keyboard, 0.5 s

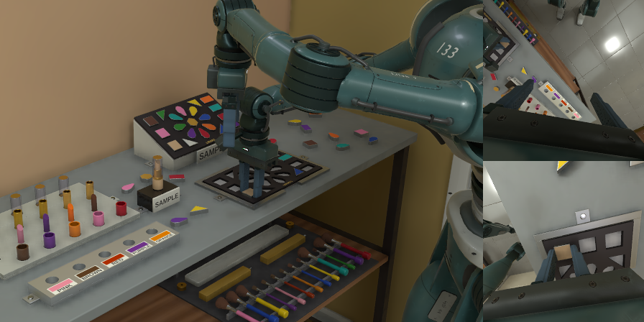R 50 810 1606, 0 100 0, -75 0 66, 29. L 1 547 1334, 0 100 0, -6 0 -100, 110. Base. Camera 1672, 1 42 91, 100 -3 0

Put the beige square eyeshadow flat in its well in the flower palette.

R> s1 z15
